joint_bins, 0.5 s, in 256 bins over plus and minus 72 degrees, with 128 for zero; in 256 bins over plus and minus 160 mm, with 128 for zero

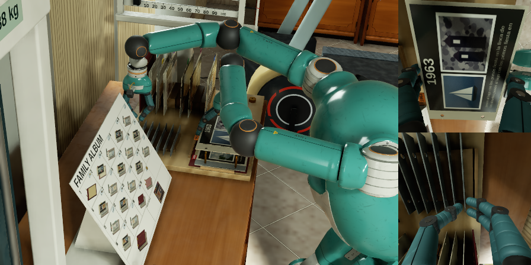R joints 112 70 -84 67 102 -88 38, 617 -359 69, -1 1 -100, 96 -29 -1, 6, tips 0 -12 146, 12 11 147, -12 11 147. L joints 119 -1 -61 71 84 -100 79, 356 -234 73, -1 -3 -100, -95 30 0, 126, tips 0 82 141, 12 -83 141, -12 -82 141. Torso joints 393. Base. Camera 691 1389 1104, -13 -84 -53, -99 12 5

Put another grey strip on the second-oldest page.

126 127 128 128 127 130 128 12 128 128 128 128 128 128 128 128 128 127 129 128 130 127 129 130 255 128 128 128 128 128 128 128 128 128 128 128 128 128
